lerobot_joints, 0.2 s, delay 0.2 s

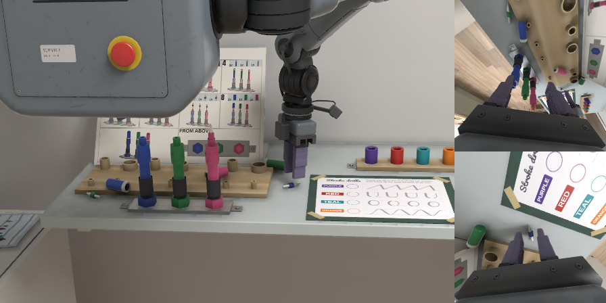R joints 94 33 -128 89 -53 6 24, 499 -233 42, -3 5 -100, -85 -53 0, 30. L joints 104 38 -112 110 -57 20 41, 427 103 200, -15 -33 -93, 84 -54 5, 66. Torso joints 608. Base. Camera -1018 -364 621, 93 17 -33, 17 -98 -4
{"right_j1.pos": 93.8, "right_j2.pos": 33.2, "right_j3.pos": -127.8, "right_j4.pos": 89.4, "right_j5.pos": -52.9, "right_j6.pos": 6.4, "right_j7.pos": 24.2, "right_grip.pos": 32, "left_j1.pos": 103.6, "left_j2.pos": 38.5, "left_j3.pos": -112.1, "left_j4.pos": 110.3, "left_j5.pos": -57.4, "left_j6.pos": 20.0, "left_j7.pos": 40.8, "left_grip.pos": 71, "t1.pos": 607.7, "forward.pos": 0.0, "left.pos": 0.0, "turn_left.pos": 0.0}

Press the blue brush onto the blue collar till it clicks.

{"right_j1.pos": 93.0, "right_j2.pos": 33.3, "right_j3.pos": -126.8, "right_j4.pos": 89.5, "right_j5.pos": -53.8, "right_j6.pos": 4.8, "right_j7.pos": 24.1, "right_grip.pos": 32, "left_j1.pos": 102.1, "left_j2.pos": 50.5, "left_j3.pos": -115.4, "left_j4.pos": 100.1, "left_j5.pos": -56.8, "left_j6.pos": 36.3, "left_j7.pos": 27.2, "left_grip.pos": 100, "t1.pos": 606.9, "forward.pos": -0.1, "left.pos": -0.2, "turn_left.pos": 0.0}
